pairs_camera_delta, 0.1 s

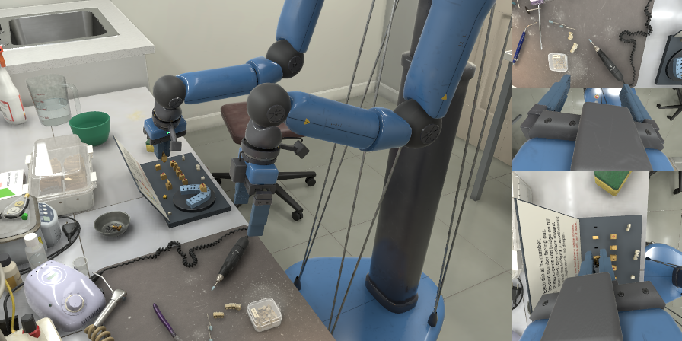R -248 -50 1254, -23 58 78, 83 -30 47, 14. L -14 82 907, -16 86 48, -27 -51 82, 94. Base. Camera 716, -1 -85 -53

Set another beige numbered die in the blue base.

R: position x=+33 y=+12 z=-29 rotation rx=-0.1 ry=-13.7 rz=-8.7 grip=-5 | L: position x=+0 y=+0 z=+0 rotation rx=+0.1 ry=-0.1 rz=-0.1 | base forward=+0 left=+0 turn_left=+0.0
